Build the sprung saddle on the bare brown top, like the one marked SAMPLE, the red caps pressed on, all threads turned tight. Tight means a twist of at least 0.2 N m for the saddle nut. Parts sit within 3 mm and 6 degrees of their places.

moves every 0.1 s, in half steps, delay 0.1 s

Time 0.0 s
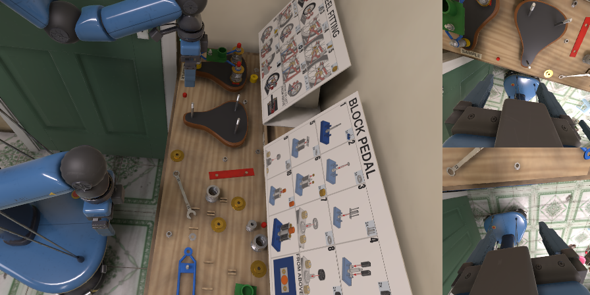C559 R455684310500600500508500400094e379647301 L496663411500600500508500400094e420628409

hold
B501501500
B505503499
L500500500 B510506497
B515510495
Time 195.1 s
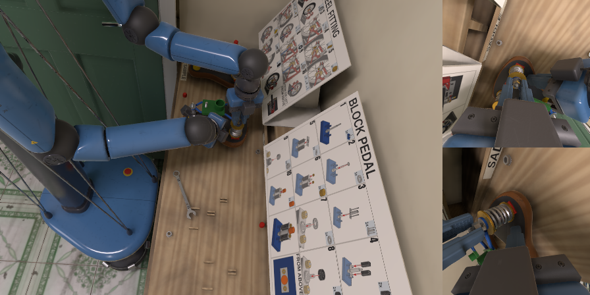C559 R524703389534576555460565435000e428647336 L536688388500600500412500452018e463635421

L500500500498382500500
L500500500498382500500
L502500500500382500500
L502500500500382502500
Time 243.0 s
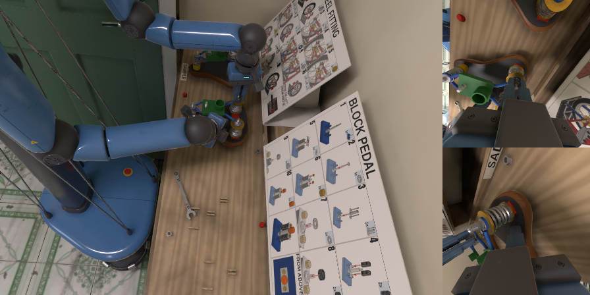C559 R525703389534576555460565435000e428647336 L536688412500600500600500495012e460638431

L500502500500618500500
L500502500500618500500
L500502500500618500500
L500502500500618500500
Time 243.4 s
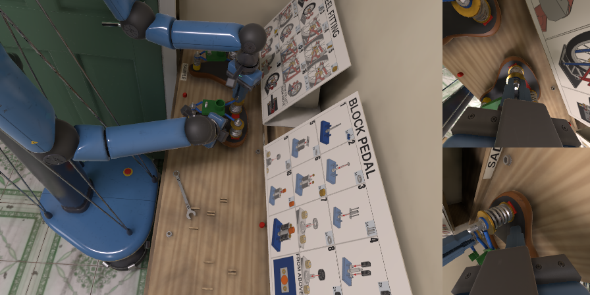C559 R525703389534576555460565435000e428647336 L537688412500600500558500419012e460638431

L500502500500618500500
L500502500500618500500
L500502500500618500500
L500502502500620500500
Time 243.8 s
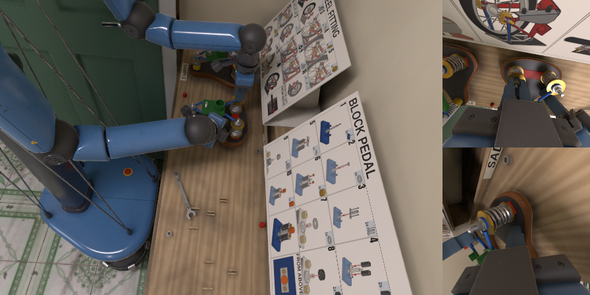C559 R525703389534576555460565435000e428647336 L537688411500600500473500404012e460638431

L500502502500618500500
L500502502500618500500
L500502502500618500500
L500502502500618500500
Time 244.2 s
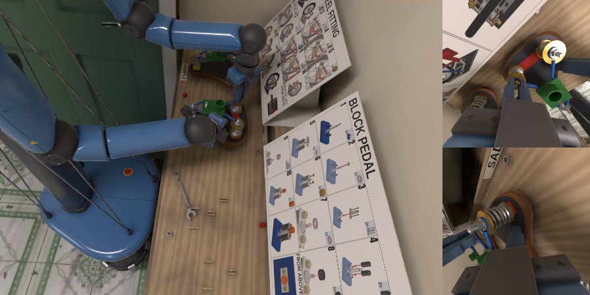C559 R525703389534576555460565435000e428647336 L537688411500600499408500461012e460638431

L500502502500618500500
L500502502500618500500
L500502502500618500500
L500502502500618500500
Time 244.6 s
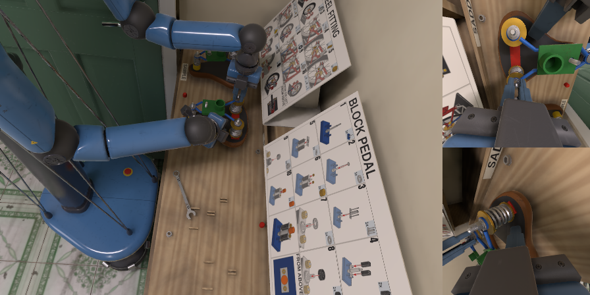C559 R525703389534576555460565435000e428647336 L536688411500600499412500547012e460638431

L502502502500618500500
L502502502500618500500
L502502502500610498510
L502502502500568498506
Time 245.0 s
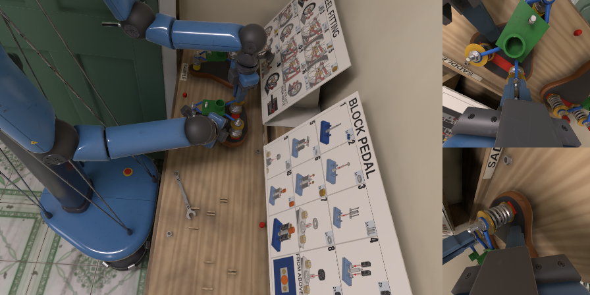C559 R524703389535576555460565435000e428647336 L536688411500600500480500598012e459638431

L502502502500524500500
hold
L502500500
hold
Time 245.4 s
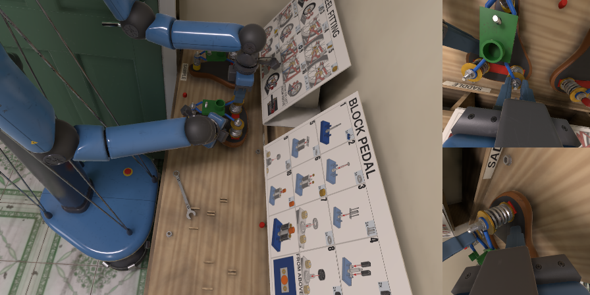C559 R525703389534576555460565435000e428647336 L536689412500600500500500600018e460638431

hold
hold
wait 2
L500500500500452500500
L500500500500402500500
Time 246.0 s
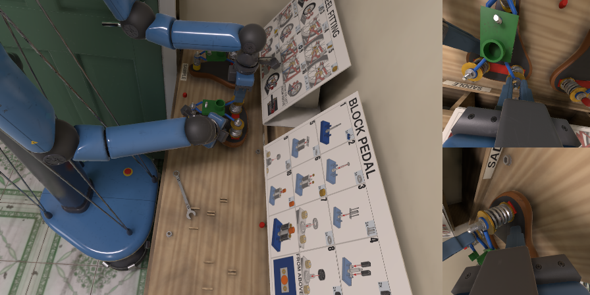C559 R525703389534576555460565435000e428647336 L536688412500600500495500600018e459638431

L500500500500384500500
L502500500500382500500
L502500500500382500500
L500500500500382502500
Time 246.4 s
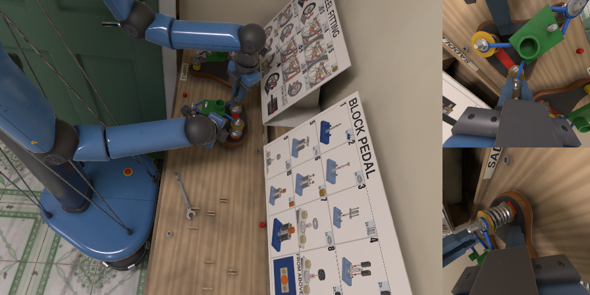C559 R525703389534576555460565435000e428647336 L536688412500600500421500561018e459638431

L500500500500382502500
L500500500500382500500
L500500500500382500500
L500500500500382500500
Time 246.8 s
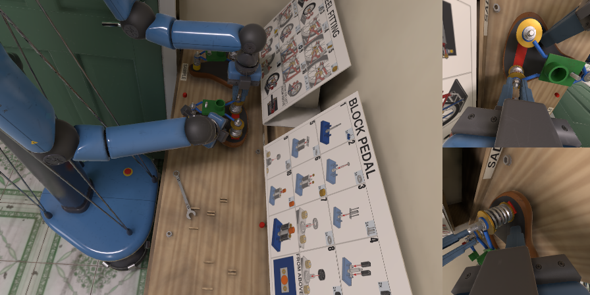C559 R525703389534576555460565435000e428647336 L536688412500600500403500477018e459638431

L502500500500382500500
L502500500500382500500
L500500500500382502500
L500500500500382502500
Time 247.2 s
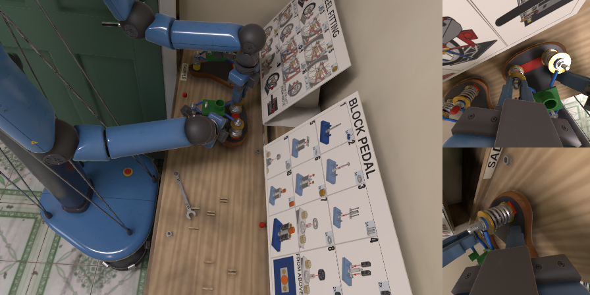C559 R525703389534576555460565435000e428647336 L536688412500600500457500410018e459638431

L502500500500382500500
L500500500500382500500
L500500500500382500500
L500500500500382500500
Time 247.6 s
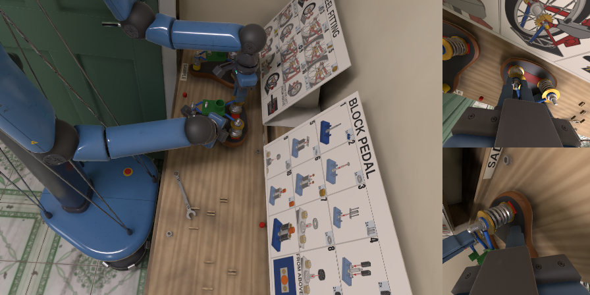C559 R525703389534576555460565435000e428647336 L536688412500600500544500410018e460638431

L500500500500382500500
L500500500500382500500
L502500500500382500500
L502500500500382500500
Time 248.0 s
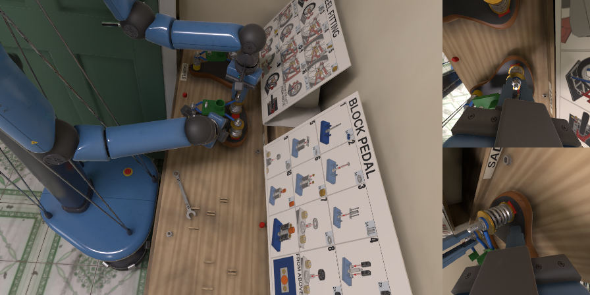C559 R525703389534576555460565435000e428647336 L536688412500600500597500477018e460638431

L500500500500382500500
L500500500500382500500
L500500500500382500500
L500500500500390500489
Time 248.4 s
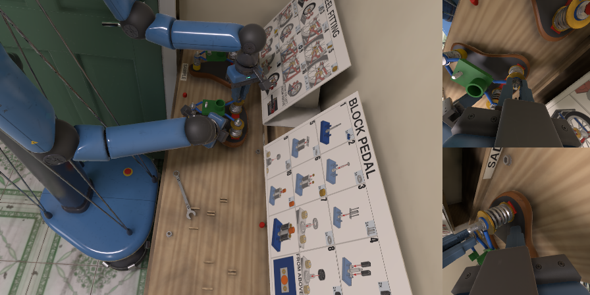C559 R525703389534576555460565435000e428647336 L536688412500600500579500562018e459638431

L500502500500430500500
hold
L502500500
L502500500500500500500
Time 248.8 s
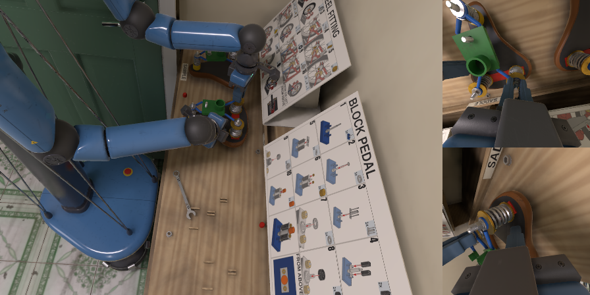C559 R525703389534576555460565435000e428647336 L536689412500600500547500588014e459638431

hold
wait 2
L502500500500550500500
L502500500500600500500
L502500500500616500500
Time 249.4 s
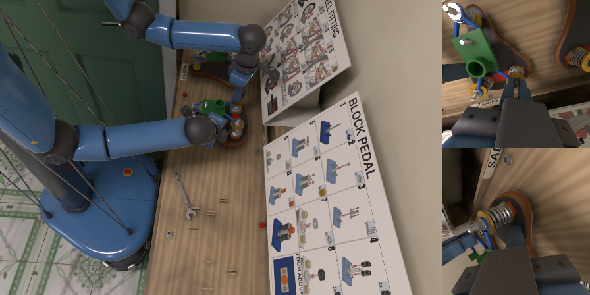C559 R525703389535576555460565435000e428647336 L536689412500600500568500574014e460638431

L502500500500616500500
L500500500500618500500
L500500500500618500500
L500500500500618500500
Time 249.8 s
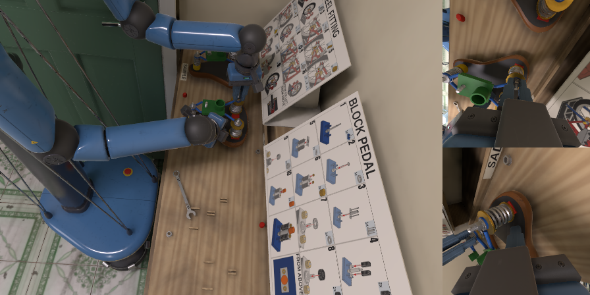C559 R525703389534576555460565435000e428647336 L536689412500600500600500494014e459638431

L500500500500618500500
L500500500500618500500
L500500500500618500500
L500500500500618500500
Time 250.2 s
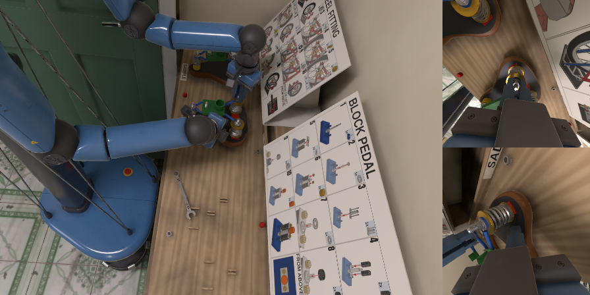C559 R525703389534576555460565435000e428647336 L537689412500600500558500419014e459638431

L500500500500618500500
L500500500500618500500
L500500500500618500500
L500500502500618500500
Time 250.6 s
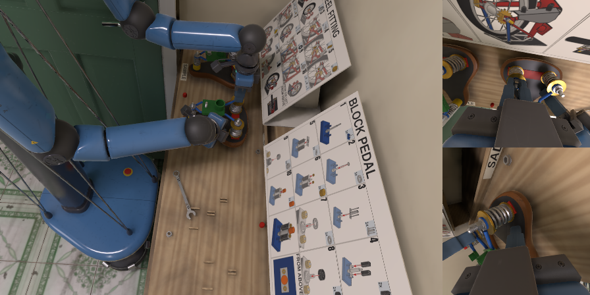C559 R525703389534576555460565435000e428647336 L537689411500600500474500404014e459638431

L500500502500618500500
L500500502500618500500
L500500502500618500500
L500500502500618500500
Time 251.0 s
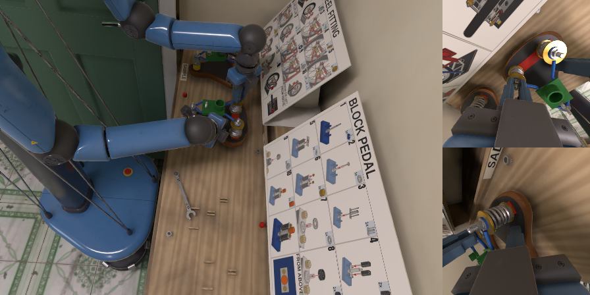C559 R525703389534576555460565435000e428647336 L537689411500600500408500460014e459638431

L500500502500618500500
L500500502500618500500
L500500502500618500500
L500500502502618500500
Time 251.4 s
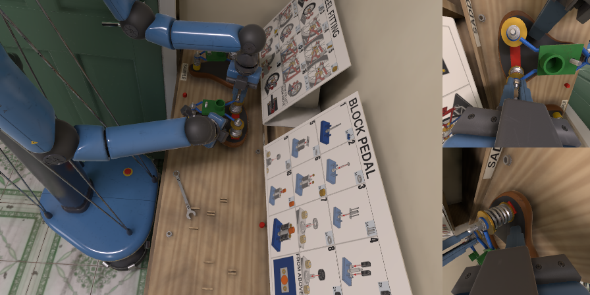C559 R525703389534576555460565435000e428647336 L536689411500600499411500546014e459638431

L500500502502618500500
L502500502500618500500
L502500502500610500510
L502500502500570500504
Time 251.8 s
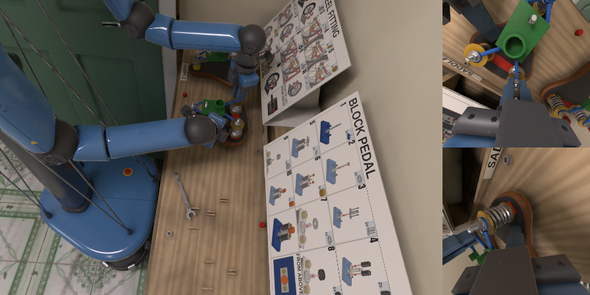C559 R525703389534576555460565435000e428647336 L536689411500600499480501598014e459638431

hold
hold
hold
hold
